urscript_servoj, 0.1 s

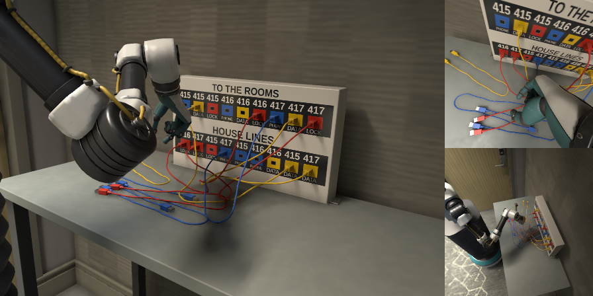R joints 4 41 120 38 -93 66, 425 -339 1000, -4 45 -89, 75 -58 -33, 15, tips 15 26 124, 15 68 125, 7 44 74, -10 40 66, -21 39 60. Torso joints 438. Base. Camera -435 -649 1219, 95 16 -26, 18 -98 3
servoj([0.0658, 0.7104, 2.1016, 0.6628, -1.6174, 1.1547])
rq_move(215)
set_thumb([0.015, 0.026, 0.124])
set_index([0.015, 0.068, 0.125])
set_middle([0.007, 0.044, 0.074])
set_ring([-0.010, 0.040, 0.066])
set_little([-0.021, 0.039, 0.060])
set_torso([0.438])
set_base([0.000, 0.000, 0.0000])

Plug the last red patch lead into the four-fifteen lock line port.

servoj([-0.0588, 0.6970, 2.1047, 0.7442, -1.3522, 0.9953])
rq_move(213)
